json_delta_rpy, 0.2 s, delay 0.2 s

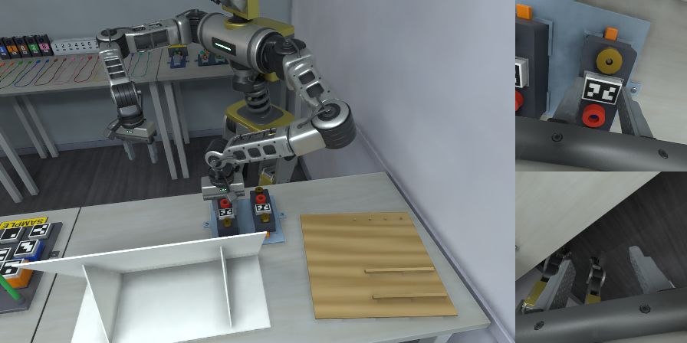R 439 -21 160, 0 0 -100, 55 -84 0, 68. L 350 268 72, -1 -1 -100, 83 -56 0, 41. Base. Camera 726 843 772, -51 -58 -63, -74 67 -2

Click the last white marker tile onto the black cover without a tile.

{"left": {"position": {"x": 0.3, "y": 0.5, "z": 4.3}, "grip": 0.26}}
